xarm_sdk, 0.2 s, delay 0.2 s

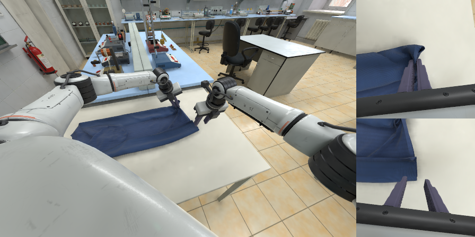R 554 162 879, 17 26 -95, 77 -64 -4, 45. L 630 358 850, 41 -8 -91, 66 -67 35, 7. Base. Head 32 46. Camera 138 43 1336, 59 37 -72, 53 -85 0
right.set_servo_cartesian([553.7, 162.5, 879.1, -177.9, -17.8, 49.3])
right.set_gripper_position(299)
left.set_servo_cartesian([630.0, 358.3, 849.6, 159.1, -12.8, 49.3])
left.set_gripper_position(49)
base.move(0.0, 0.0, 0.0)
head.move(32.0, 45.9)

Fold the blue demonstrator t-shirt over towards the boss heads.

right.set_servo_cartesian([557.2, 149.4, 879.1, -177.9, -17.8, 48.0])
left.set_servo_cartesian([638.4, 343.2, 849.5, 159.1, -12.9, 48.0])
left.set_gripper_position(53)
base.move(0.0, 0.0, 2.0)
